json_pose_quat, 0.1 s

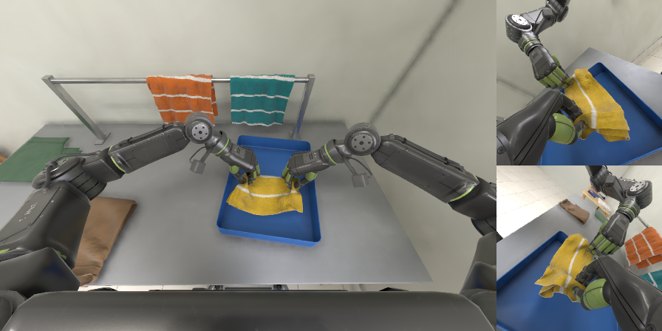R 377 -148 153, -2 4 -100, 10 99 4, 0, tips 17 44 122, 21 60 126, 4 57 125, -12 53 122, -28 54 109. L 396 11 152, -1 -3 -100, 10 99 -3, 0, tips 17 -45 121, 20 -61 126, 4 -59 125, -12 -54 122, -28 -55 109. Base. Head 0 52. Camera 98 -1 612, 61 0 -79, 0 -100 0
{"right": {"position": [0.377, -0.148, 0.153], "rotation": [0.009, -0.051, -0.998, -0.020], "gripper": 0.000, "thumb": [0.017, 0.044, 0.122], "index": [0.021, 0.060, 0.126], "middle": [0.004, 0.057, 0.125], "ring": [-0.012, 0.053, 0.122], "little": [-0.028, 0.054, 0.109]}, "left": {"position": [0.396, 0.011, 0.152], "rotation": [0.006, -0.051, -0.999, 0.016], "gripper": 0.000, "thumb": [0.017, -0.045, 0.121], "index": [0.020, -0.061, 0.126], "middle": [0.004, -0.059, 0.125], "ring": [-0.012, -0.054, 0.122], "little": [-0.028, -0.055, 0.109]}, "base": [0.000, 0.000, 0.000], "head": [0.000, 0.908]}

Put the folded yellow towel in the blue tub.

{"right": {"position": [0.367, -0.149, 0.136], "rotation": [0.009, -0.054, -0.998, -0.020], "thumb": [0.018, 0.063, 0.112], "index": [0.020, 0.042, 0.120], "middle": [0.004, 0.050, 0.122], "ring": [-0.012, 0.052, 0.121]}, "left": {"position": [0.387, 0.010, 0.136], "rotation": [0.002, -0.055, -0.998, 0.015], "thumb": [0.018, -0.062, 0.113], "index": [0.020, -0.043, 0.119], "middle": [0.004, -0.052, 0.122], "ring": [-0.012, -0.053, 0.122], "little": [-0.028, -0.056, 0.109]}}
